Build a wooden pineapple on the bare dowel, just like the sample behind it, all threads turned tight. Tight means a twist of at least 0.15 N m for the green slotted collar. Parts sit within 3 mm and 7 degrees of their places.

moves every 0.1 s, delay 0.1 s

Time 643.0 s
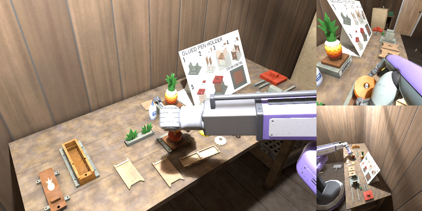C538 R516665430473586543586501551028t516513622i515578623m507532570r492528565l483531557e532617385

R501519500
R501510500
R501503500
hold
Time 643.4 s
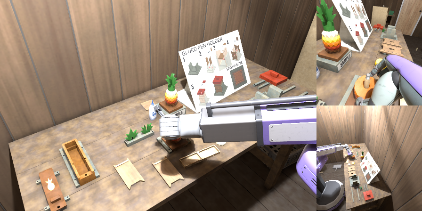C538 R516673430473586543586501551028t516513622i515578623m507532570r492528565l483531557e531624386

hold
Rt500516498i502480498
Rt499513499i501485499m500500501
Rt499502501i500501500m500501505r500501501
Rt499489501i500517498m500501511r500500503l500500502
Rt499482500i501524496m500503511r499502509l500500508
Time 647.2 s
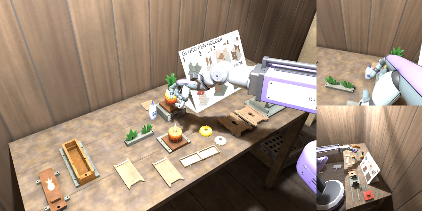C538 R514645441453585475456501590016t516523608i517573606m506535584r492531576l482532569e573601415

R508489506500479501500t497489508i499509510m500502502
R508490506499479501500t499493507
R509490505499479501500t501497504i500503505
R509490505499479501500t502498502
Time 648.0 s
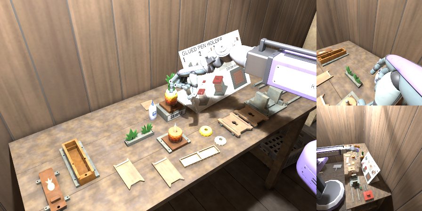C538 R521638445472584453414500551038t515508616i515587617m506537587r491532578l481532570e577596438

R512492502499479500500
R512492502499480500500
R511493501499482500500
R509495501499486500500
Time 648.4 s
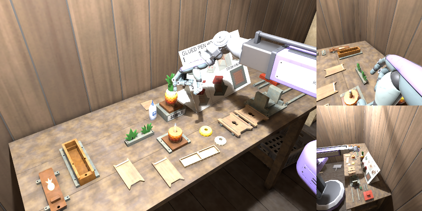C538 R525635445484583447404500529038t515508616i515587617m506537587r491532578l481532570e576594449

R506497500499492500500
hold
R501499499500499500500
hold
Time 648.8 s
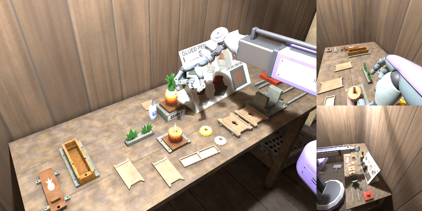C538 R528633446493583444401500512038t515508616i515587617m506537587r491532578l481532570e575593453

hold
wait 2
R502499499
hold
hold
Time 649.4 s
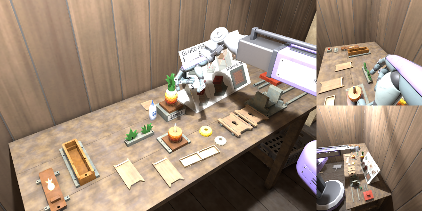C538 R528634445493583444401500512038t515508616i515587617m506537587r491532578l481532570e575593453

hold
B501496500
B503484500
B505469500
R504498501 B506456500
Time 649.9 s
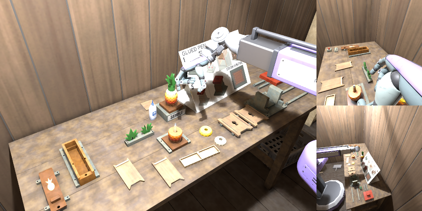C538 R530634446493583445401500512038t515508616i515587617m506537587r491532578l481532570e578593454

B507450500
B507451500
B505462500
B503476500
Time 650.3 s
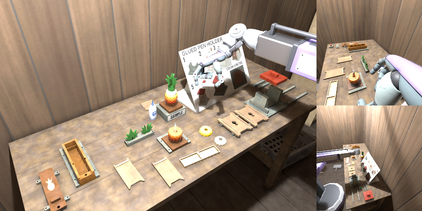C538 R547633454493583444401499512038t515508616i515587617m506537587r491532578l481532570e596593463

hold
hold
hold
hold
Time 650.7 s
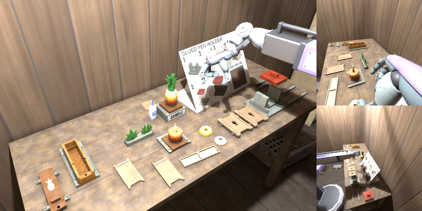C538 R554634457493583444401500512038t515508616i515587617m506537587r491532578l481532570e601593465

hold
R501510500
R501523500
R501537499
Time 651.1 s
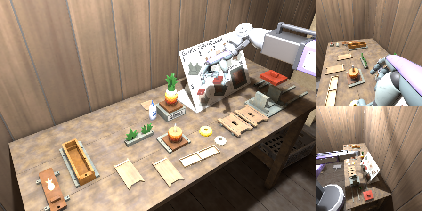C538 R554635457493583445401500512038t515508616i515587617m506537587r491532578l481532570e601594465

R500544500
R500549500
R500549500
R500548499
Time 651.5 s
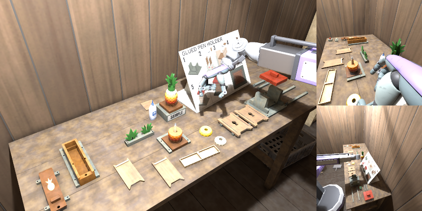C538 R553652457493583444401500512038t515508616i515587617m506537587r491532578l481532570e600609465

R500545499
R500536500
R501524500
R501512500
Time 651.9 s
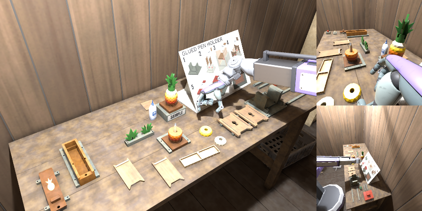C538 R553670457493582444401500512038t515508616i515587617m506537587r491532578l481532570e600624466

hold
hold
hold
hold
R499505490
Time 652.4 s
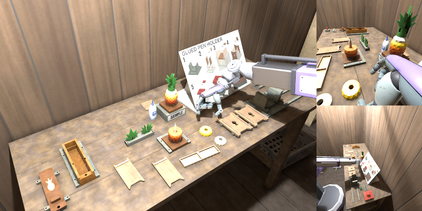C538 R553673457493583444401500512038t515508616i515587617m506537587r491532578l481532570e600627466

R497511481
R496516475
R496516476
R497516481
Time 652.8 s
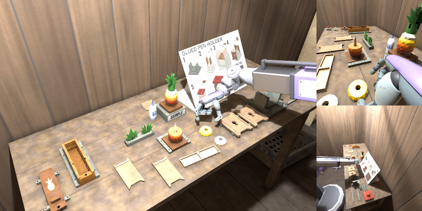C538 R551678450493583444401500512038t515508616i515587617m506537587r491532578l481532570e599630461

R499515488
R500515493
R500514495
R501509497
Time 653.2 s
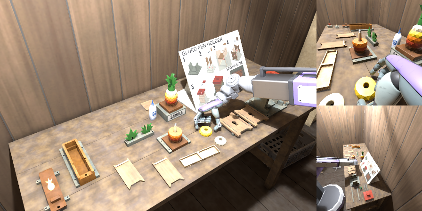C538 R550685445493583444401500512038t515508616i515587617m506537587r491532578l481532570e598635456

hold
R501499500
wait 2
R501500499t500503494i500497495
R501501499t501508491i501493490
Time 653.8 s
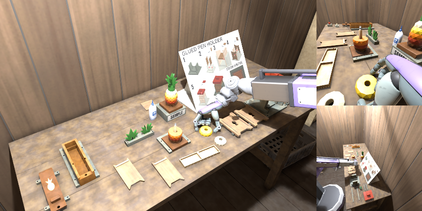C538 R550687445493583444401500512038t515509616i515587617m506537587r491532578l481532570e598638455

R501502498t501510491i501490489
R501502498t501511493i501490493
R501503498t501510496i501490497
Rt500504499i501495500m500499498r500499498l501500499
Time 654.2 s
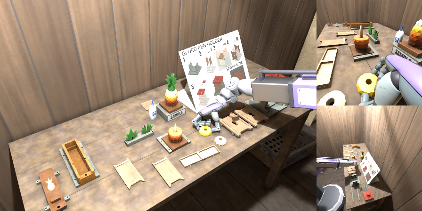C538 R550688444493583444401500512025t517518607i516580606m506537587r491532578l481532570e598638455

R501502499t499509498i501488499m500498496r500499496l501499497
Rt499514496i502483496m500498496l502499496
R501502499m500498496r500499496l502500496
Rt500516495i503483494m500498496r500499496l502500496
Rm500499496r500499496l501500496
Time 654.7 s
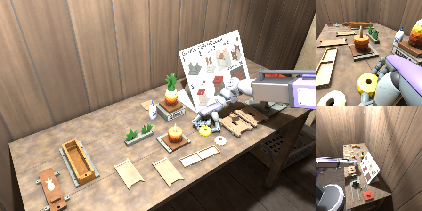C538 R550688444493583445401499512024t517518607i516579607m506535582r491531575l483531566e598638455

Ri503484494m500499496r500499496l501499496
Rm500499496r500499496l501500496
R500496499i502484495m500499496r500499496l501500496
R500483499m500499496r500499496
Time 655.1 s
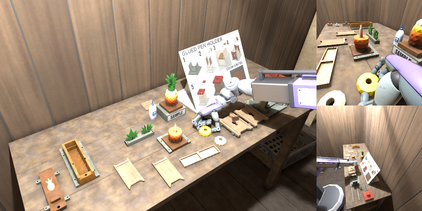C538 R550688444493583445401500512023t517518607i517579606m507533577r491529570l483531560e598639455

R496471498500503500500m500499496r500500496l500500497
R491465497500508500500m500499496r500500496
R482466495500513500500
R475470493500517500500t500516494m500501497r500500496
